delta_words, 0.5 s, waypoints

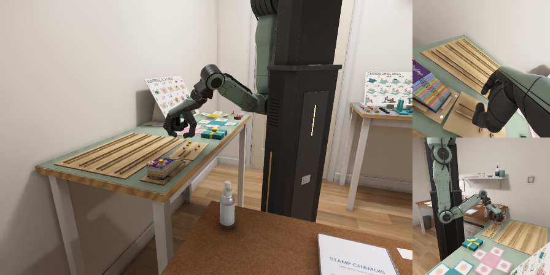R -102 272 872, -1 100 -1, -93 0 38, 13, tips 22 34 129, 23 79 130, 8 52 89, -14 48 79. Base. Camera 342, 0 30 95, 100 1 0

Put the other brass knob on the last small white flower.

R right 24 down 18 away 122 ccw 1t500500500i500500500m500500500r500500500 B500500500
